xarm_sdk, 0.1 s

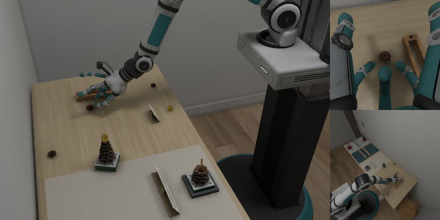R 750 -104 50, 77 -12 -63, -59 -50 -63, 82, tips 0 -95 145, 104 -33 136, 18 25 147, 12 -17 94, -29 -10 146. Base. Camera 785 1111 891, -20 -77 -60, -97 25 0
arm.set_servo_cartesian([749.7, -104.0, 50.2, -135.0, -27.1, -74.1])
arm.set_gripper_position(443)
arm.move_thumb(0.0, -95.3, 145.1)
arm.move_index(103.5, -33.4, 136.0)
arm.move_middle(18.3, 24.9, 147.1)
arm.move_ring(12.4, -17.3, 93.6)
arm.move_little(-29.2, -9.8, 146.4)
base.move(0.0, 0.0, 0.0)

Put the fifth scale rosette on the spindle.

arm.set_servo_cartesian([763.8, -106.6, 35.5, -135.1, -27.1, -74.1])
arm.set_gripper_position(440)
arm.move_thumb(0.0, -94.1, 145.7)
arm.move_index(102.8, -33.6, 135.7)
arm.move_middle(18.3, 25.1, 147.0)
arm.move_ring(12.5, -17.3, 93.3)
arm.move_little(-29.1, -9.8, 146.5)
base.move(0.0, -0.2, 0.0)
